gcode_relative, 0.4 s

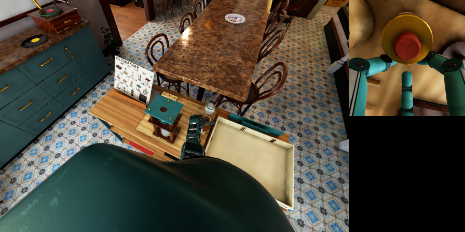R 525 171 43, 0 0 -100, -100 -1 0, 30, tips 0 -24 152, 20 12 152, -20 12 152. Base. Head 38 59. Camera 84 42 934, 41 32 -85, 62 -79 0

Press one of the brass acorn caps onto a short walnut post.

G91 G1 X0.1 Y0.0 Z-11.0 A0.0 B0.0 C0.0 S30.7
